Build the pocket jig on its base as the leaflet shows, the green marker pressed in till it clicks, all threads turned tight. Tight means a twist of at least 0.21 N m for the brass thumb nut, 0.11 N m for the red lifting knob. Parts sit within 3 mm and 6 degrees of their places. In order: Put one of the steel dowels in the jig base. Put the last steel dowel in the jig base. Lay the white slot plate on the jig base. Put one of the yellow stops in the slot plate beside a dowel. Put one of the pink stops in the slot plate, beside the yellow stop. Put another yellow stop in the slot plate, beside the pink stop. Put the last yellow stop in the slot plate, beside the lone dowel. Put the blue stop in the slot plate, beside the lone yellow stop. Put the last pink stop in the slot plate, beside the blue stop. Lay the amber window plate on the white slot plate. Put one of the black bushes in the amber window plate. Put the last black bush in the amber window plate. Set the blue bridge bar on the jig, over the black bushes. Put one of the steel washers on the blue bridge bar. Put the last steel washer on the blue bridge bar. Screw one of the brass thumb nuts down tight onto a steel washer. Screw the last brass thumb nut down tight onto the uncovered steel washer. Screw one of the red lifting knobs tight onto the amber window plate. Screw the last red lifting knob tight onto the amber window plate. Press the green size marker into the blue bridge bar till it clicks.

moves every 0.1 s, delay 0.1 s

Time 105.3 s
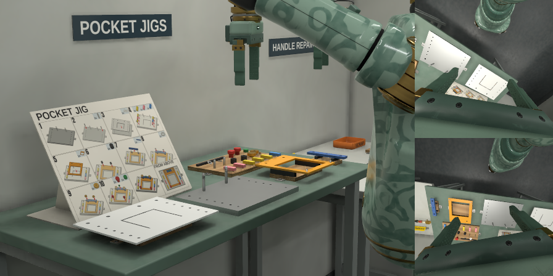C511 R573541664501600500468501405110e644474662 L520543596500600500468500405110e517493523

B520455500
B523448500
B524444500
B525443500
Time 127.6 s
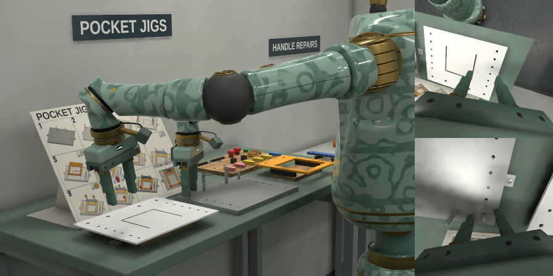C511 R485622651500600499469499405046e542552692 L451602570514598516439521424050e507542523

R500488498498503500500 L482528502500500501500
R500480493497506501500 L487523501
R499480479496509502500 L493513500
R498484464495511502500 L498504500500500501500
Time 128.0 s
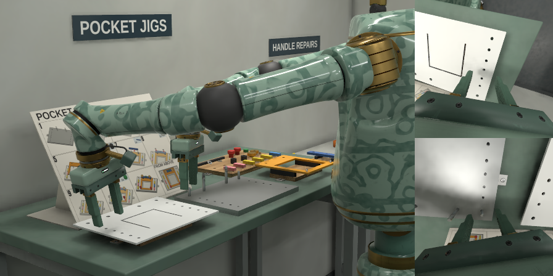C511 R485616649499600495462495407050e542550694 L444613571514598516438522424050e503548535

R498488454494512502500
R497491451494512503500
R496495452494512504500
R497499457494511504500
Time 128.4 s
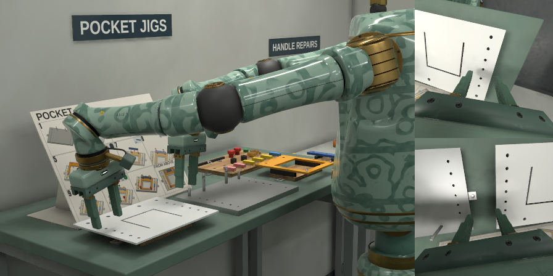C511 R483611629494599488447487416050e540548685 L443614571514598516438521424050e503548536

R498504468495509504500e498501483
R498507479496507503500
R499505490498504502500
hold
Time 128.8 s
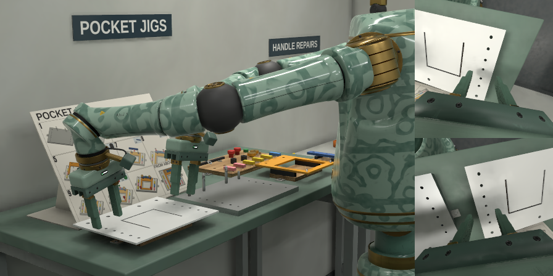C511 R482613617488598483437479425050e539548677 L443614571513598516438521424050e503548536

hold
hold
hold
R501504500 L500504499
R501509500 L500508499
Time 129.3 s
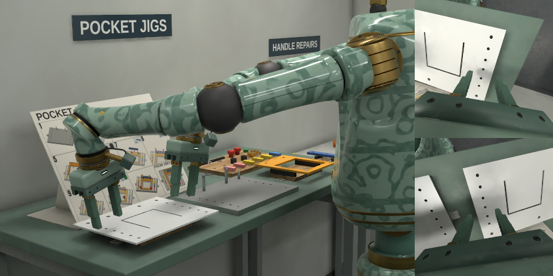C511 R482613616488598483437479425050e539549676 L443614571513598516438521424050e503548536

R500511499 L501511500
R499511498 L502511501
R499509498 L503508502
R498506498 L503505503
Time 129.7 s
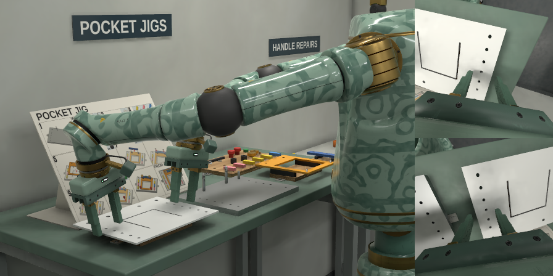C511 R482618616488598483437479425050e539551675 L444618571514598516438521424050e503550537

L502502502
R500500499
hold
hold
R499499498 L502500502
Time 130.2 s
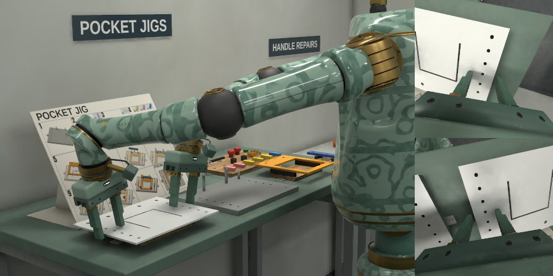C511 R481619615488598483437479425050e540552673 L444620572513598516438521424050e504551537

R498499497 L503500504
R498499496 L503499504
R498500497 L503499503
R499499497
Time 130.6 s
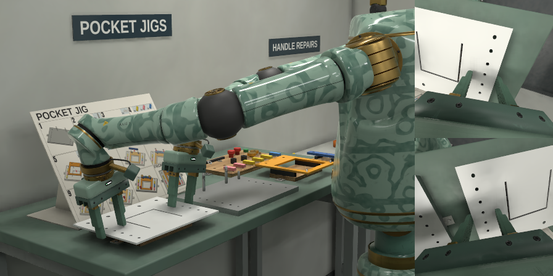C511 R480619614488598483437479425050e540552671 L445620573513598516438521424051e504551536

R499498497 L502498502
R499491498 L502491503
R501482500 L503483505
R506475505 L508476510
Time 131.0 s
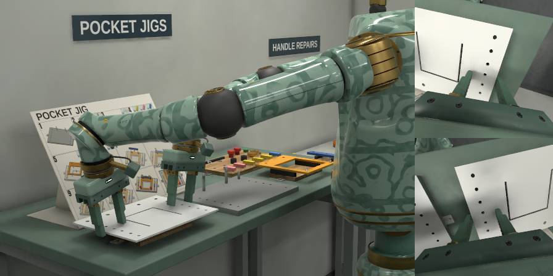C511 R480617614488598484437480425051e539552671 L445617573513598516438520424051e504551535

R511473511 L514474517
R518477521 L521477526
R525484530 L528484535e500491493
R529490535 L532490540e499493497
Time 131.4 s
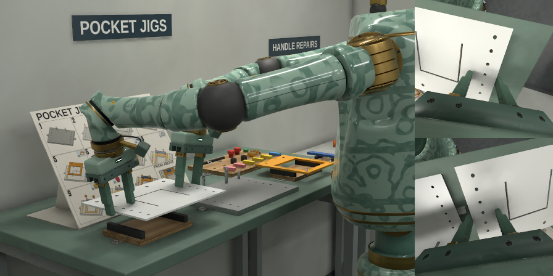C511 R486608622488598484437480425051e539546682 L451608580513598515438520424051e504546531

R531493536 L533494541
R531495536 L534496541
R532497536 L534497541
R531498537 L534498542
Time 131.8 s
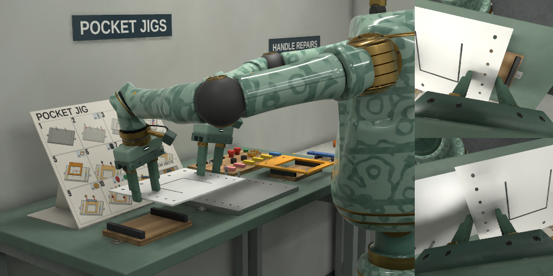C511 R500606638487598483437479425051e545544704 L464606596512598515438519424051e504545531

R531499537 L534498542
R531500537 L534499541
R531500536 L534500541
R531500536 L534500541
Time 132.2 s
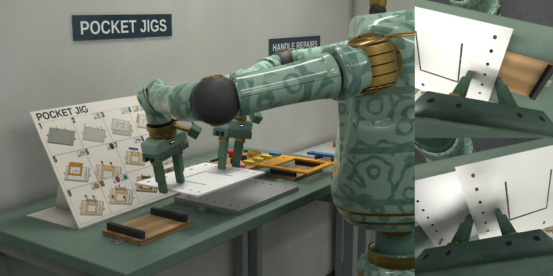C511 R513606654488598483437479425051e556543722 L478606612512598515438520424051e502545537

R531500536 L534500541
R530501535 L533501539
R528502533 L532501537
R524502529 L528501533
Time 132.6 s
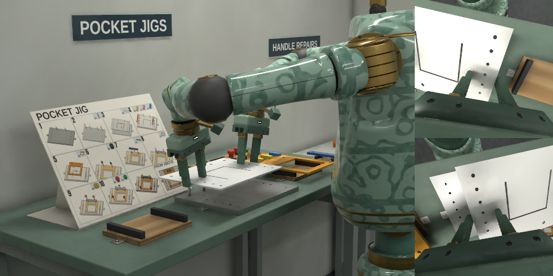C511 R526607670488598483437479425051e571543736 L491607628512598515438519424051e500546547

R520502523 L524501528
R515501517 L518501521
R511500511 L514501516
R506500505 L509500509
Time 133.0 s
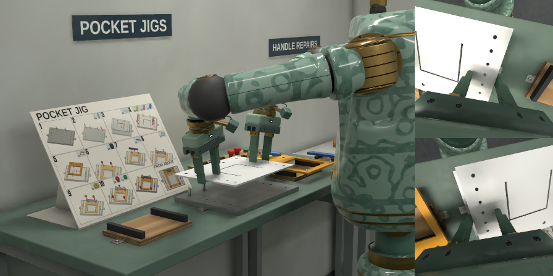C511 R534608679488598483437479425051e585542743 L499608638512598515438519424051e500546557

hold
hold
hold
R499501498 L503501502
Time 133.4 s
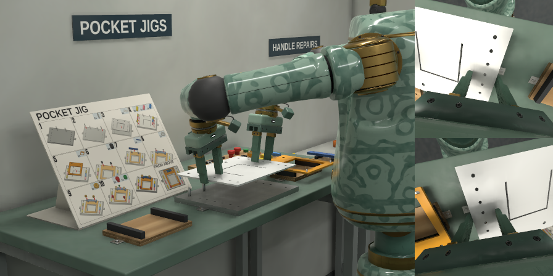C511 R535608681488598484437480425051e587542744 L500609639513598515438520424051e500547558

R500503498 L503503502
R500504498500500501500 L503504502
R499504498 L503504502
R499504498 L503505502
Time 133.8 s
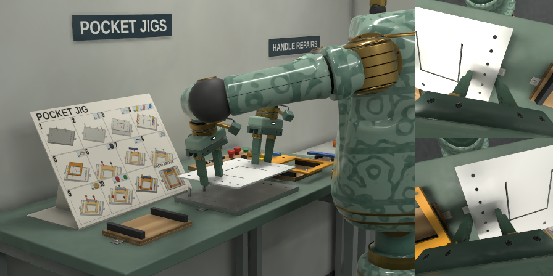C511 R535610681488598484437480425051e587543744 L500610639513598515438520424051e500548558

R499504498 L502505502
R500506498 L502507502
R500508498 L503508502
R499509498 L503509502
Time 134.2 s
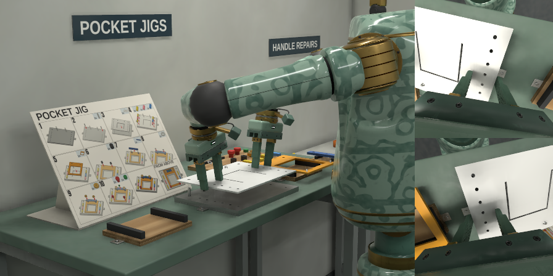C511 R535613681488598484437480425051e587545744 L500613639513598515438520424051e500549559

R499508498 L503509502
R500507497 L503507502
R500505498 L503505502
R499504498 L503505502
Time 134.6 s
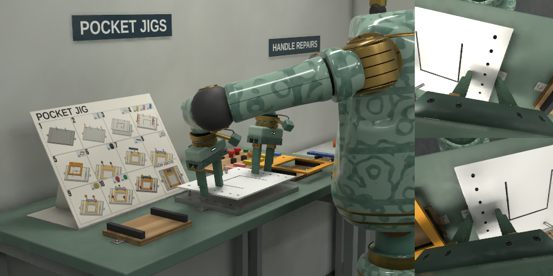C511 R535617681488598484437480425051e587547743 L500617639513598515438520424051e501552559

R499505498 L503505502
R499506498 L502506502
R499506498 L503507502
R500506497 L503507502
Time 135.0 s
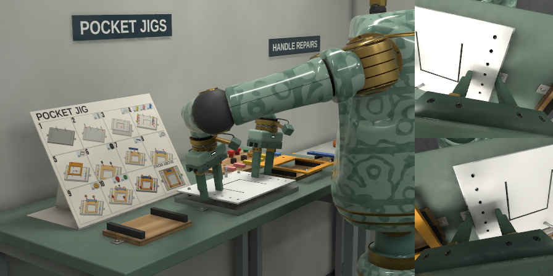C511 R535619681488598484437480425051e587548743 L500620639513598515438520424051e501553559

R500505497 L503505502
L503502502
R499500498
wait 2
R500499499 L502500501
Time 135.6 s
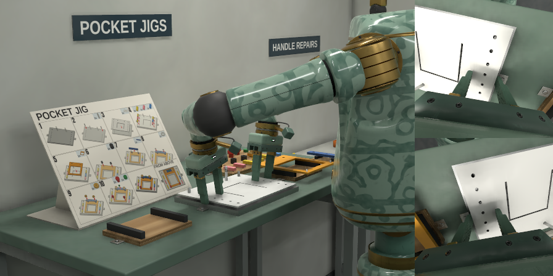C511 R535621681488598484437480425051e587550742 L500622639512598515438520424051e502555559

R501499501 L501500500
R502498502 L499499498
R503496503 L498497497501500500500
R502487502500500500500 L499487497
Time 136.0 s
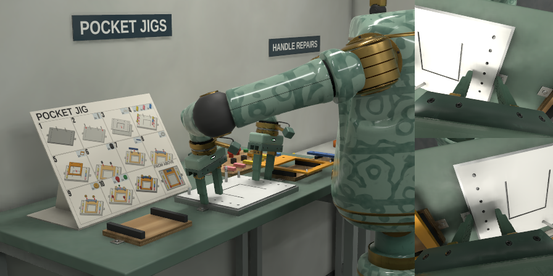C511 R536621681487598484437479425050e588549743 L499622639513598516438520424050e502555559

R499479504501500499500 L498476495499500501500
R497480520503500498500 L492472482497500502500
R495485537504500497500 L485473468496500503500
R495491546503500497500 L480476459496500503500
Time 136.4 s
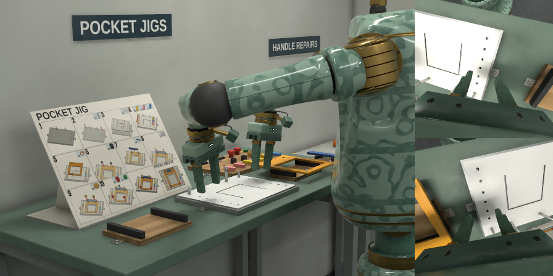C511 R535614687489598486437482424050e590545744 L497612633511599514438517424050e500549555

R495495550503500497500 L478479455496500502500
R496498552504500497500 L477482454496500502500
R496499552504500497500 L476483453496500503500
R496500551504501497500 L476483452496500503500
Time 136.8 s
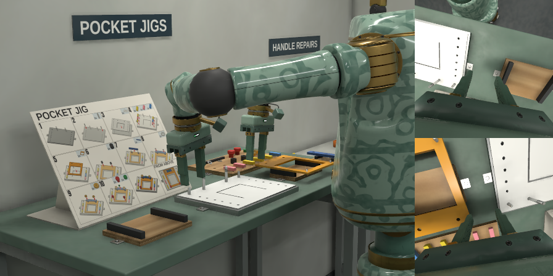C511 R533612709493599491436489424050e597541747 L487603614506599509437511423050e501542541

R496501551504501497500 L476484453496500503500
R496503548504500497500 L478486455496500502500
R497506543504500497500e499497500 L480490458496500502500
R498510531504500498500 L484498468496500502500
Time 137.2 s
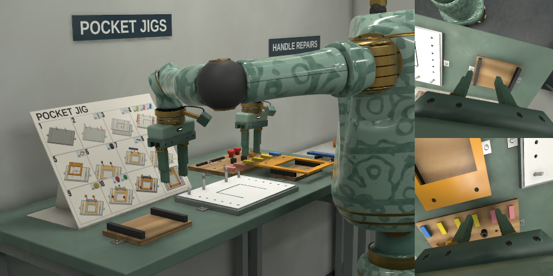C511 R531613731498600496436495424050e600540748 L477597595503600504437504423050e504537527

R498512519503500498500 L489506478497500502500
R499509509 L495506489498500501500
R500503503
hold
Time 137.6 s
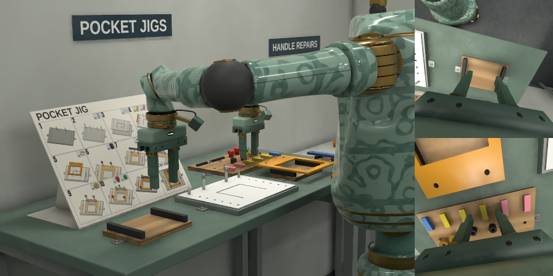C511 R530617738500600498436499423050e598541748 L473598587501600500437501423050e507537522

hold
R500505499500500500475
R500510499
R501512499
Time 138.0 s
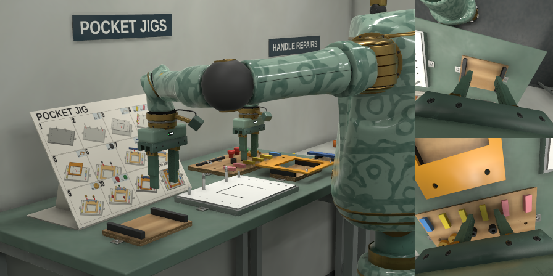C511 R530619738500600499436499423029e598541747 L473598587501600500437500423050e507537522

R501510499
R500505500
hold
hold
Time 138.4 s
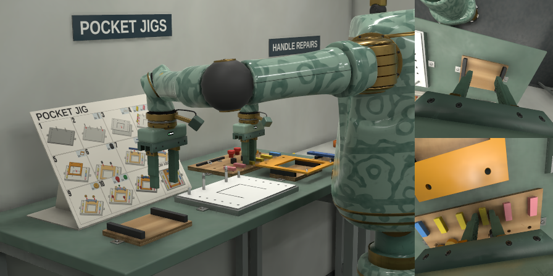C511 R530622738500600499436499423025e597543747 L473598587501600500437500423050e506537522

hold
R501499500500500501485
hold
hold
R500500499
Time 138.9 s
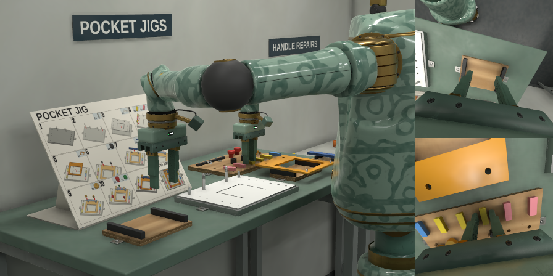C511 R531622738499600499436498423025e598543747 L473598587501600500437500423050e507537522

hold
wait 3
R500500500500500500496
hold
R501493500
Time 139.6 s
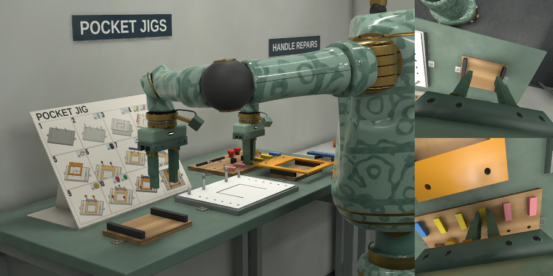C511 R530622738499600499436498423013e598543747 L473598587501600500437500423050e507537522

R500481500
R498469495
R496461488
R492465476
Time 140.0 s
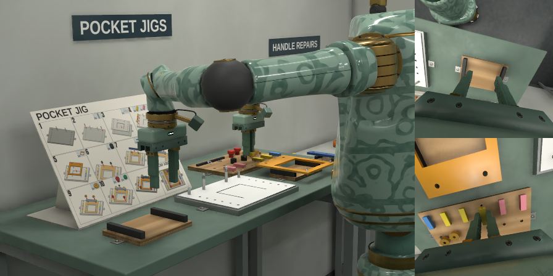C511 R530613736499600499436498423013e599540748 L473598587501600500437500423050e507537522

R486478463500500499500
R482490454
R481496451
R482498450
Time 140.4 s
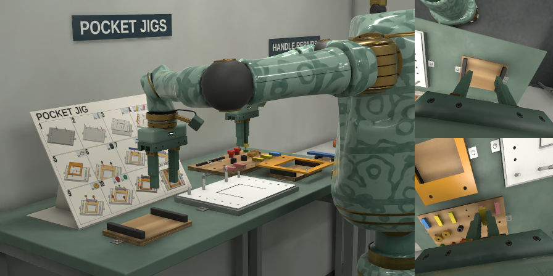C511 R524604720500600499436499423013e591537746 L473598587501600500437500423050e507537522

R483499450
R482499450
R481499450
R481499450
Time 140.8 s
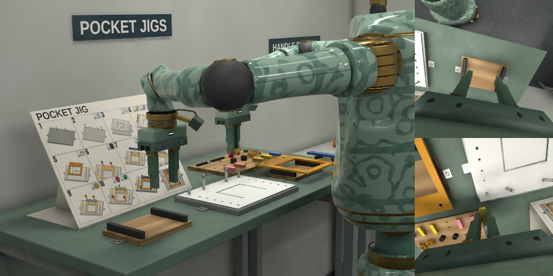C511 R516604699501600499436500423013e576537739 L473598587500600500437500423050e506537522

R482500451
R483500451
R483500451
R482500450
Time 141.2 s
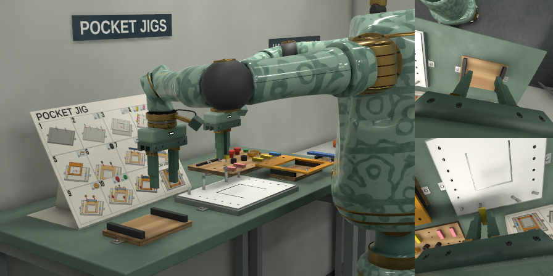C511 R508604677501600499436500423013e561537728 L473598587500600500437500423050e506537522

R482500450
R482501451
R482502451
R485510457
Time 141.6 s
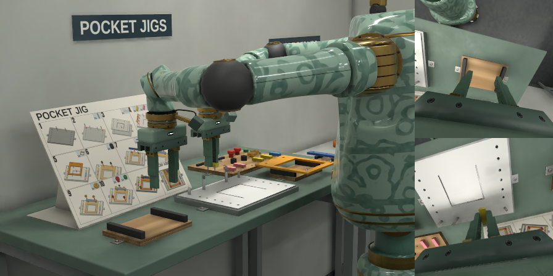C511 R499605656502600499436500423013e548537711 L473598587500600500437500423050e506537522

R489521467
R493526480
R497523491
R499515498
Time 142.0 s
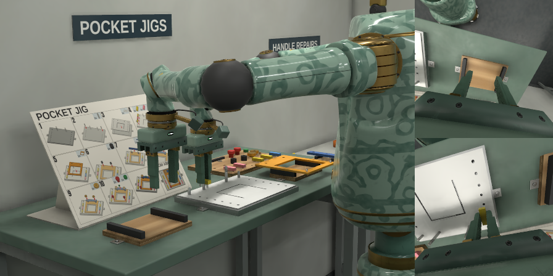C511 R495614643501600499436500423013e542543696 L473598587501600500437500423050e506537522

R500507500
hold
R501500501
hold
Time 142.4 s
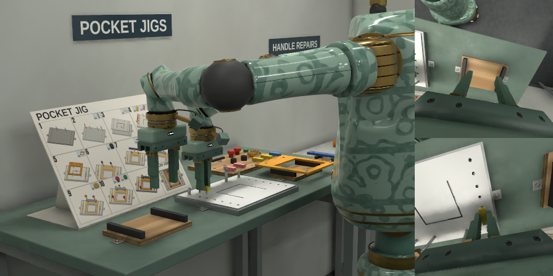C511 R495617643501600498436499423013e542545695 L473598587501600500437500423050e507537522

R501502501
R500505500
R500507500
R500506500
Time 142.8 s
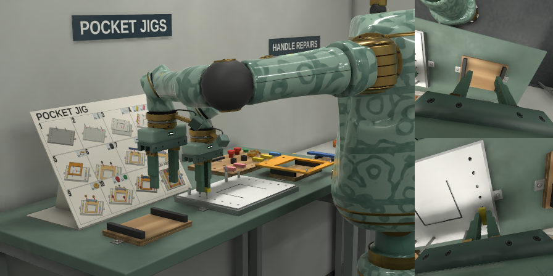C511 R495618643501600498436500423013e542546695 L473598587501600500437500423050e506537522

R501504500
R501504500
R501505500
R500506500
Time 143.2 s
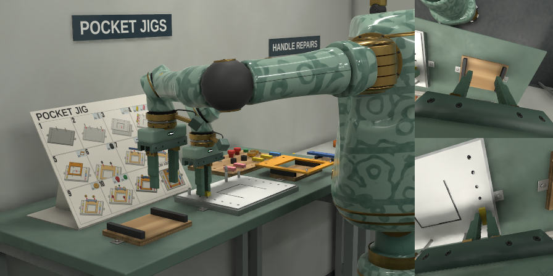C511 R495621643501600498436499423013e542548695 L473598587501600500437500423050e506537522

R500505500501499500500
hold
hold
R501500500500500500512
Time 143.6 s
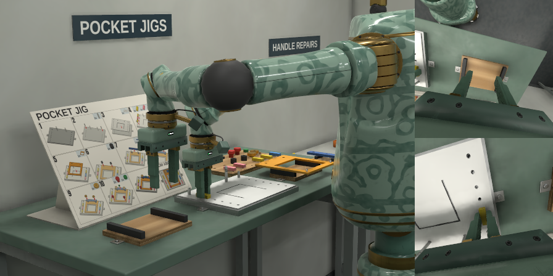C511 R495622643501600499436500423013e542549694 L473598587500600500437500423050e507537522

hold
R500499500
R500496500
R501486501
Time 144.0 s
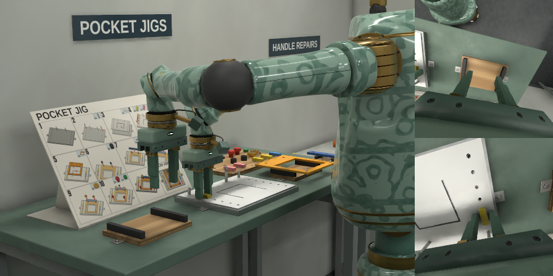C511 R495622643501600499436500423025e542549694 L473598587501600500437500423050e507537522

R501474504
R504468515
R508468529
R511479542500501500500
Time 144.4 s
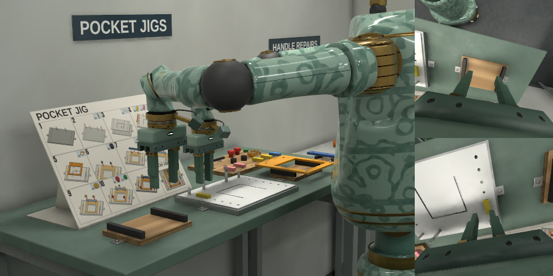C511 R496611648501600499436500423025e542543698 L473598587501600500437500423050e507537522

R513491550
R515497554
R515498554
R515499555
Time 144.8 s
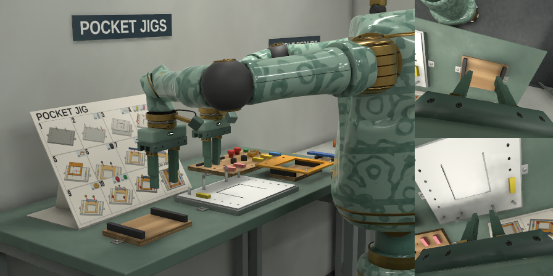C511 R501607669500600499436499423025e551538716 L473598587501600500437500423050e507537522

R514500555
R514501554
R515501554
R515501554
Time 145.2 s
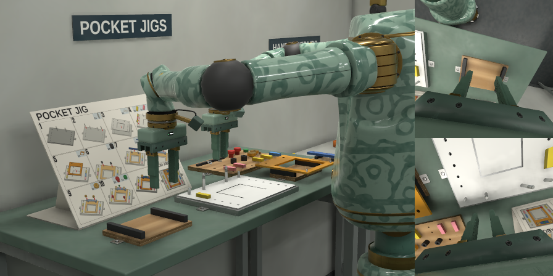C511 R508607692500600499436499423025e564538731 L473598587501600500437500423050e507537522

R515503552
R513510547
R511517540
R507522526500500500500
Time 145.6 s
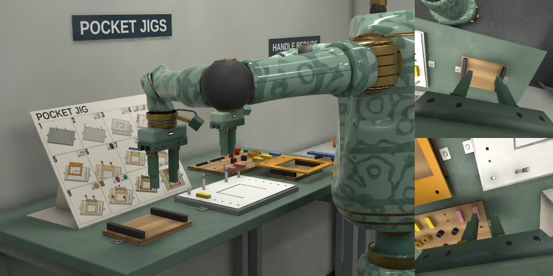C511 R513610714500600499436499423025e577539740 L473598587501600500437500423050e507537522

R504522511
R501514503
hold
hold
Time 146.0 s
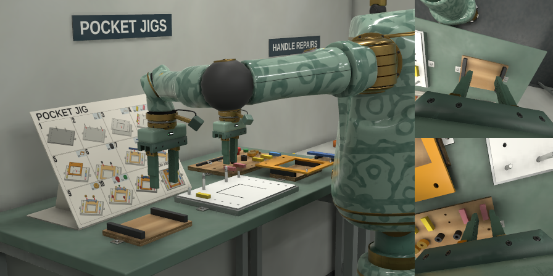C511 R515617719500600498436499423025e581544741 L473598587501600500437500423050e507537522

hold
R501505500
R501510500
R500511500
R500509499
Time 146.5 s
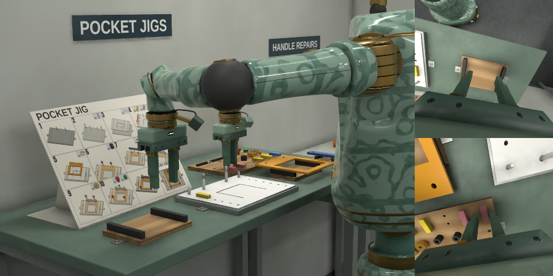C511 R515620719500600499436499423025e580545741 L473598587501600500437500423050e507537522

R500506499
hold
hold
R501499500
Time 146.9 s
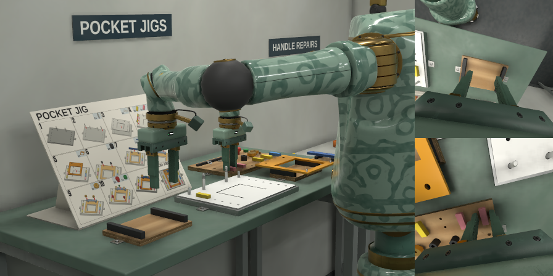C511 R515622719500600499436499423025e580546740 L473598587501600500437500423050e507537522

R501499500500500500484
hold
hold
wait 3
R500497500
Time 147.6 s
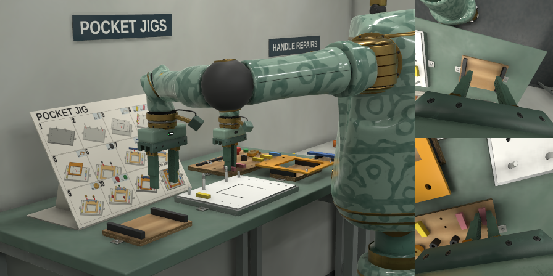C511 R515622719500600499436499423013e580546740 L473598587501600500437500423050e506537522

R500486500
R500474498
R499464489
R498460478
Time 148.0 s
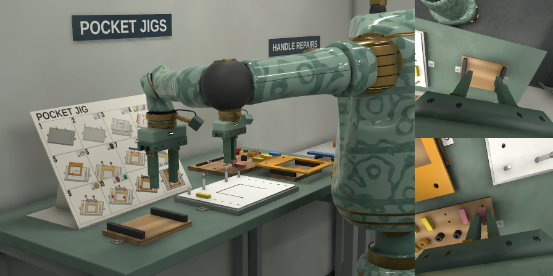C511 R514615718500600499436499424013e581543741 L473598587501600500437500423050e507537522

R496471463
R494486452
R493496446
R494498445
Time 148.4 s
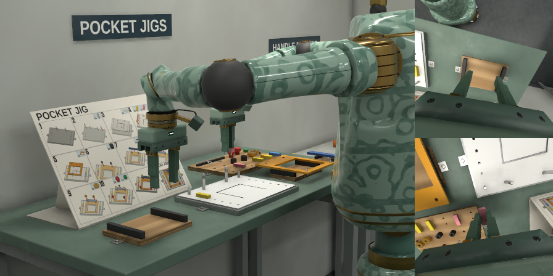C511 R512605701500600499436499423013e575538738 L473598587501600500437500423050e507537522

R494499445
R494499444
R494500445
R494500445
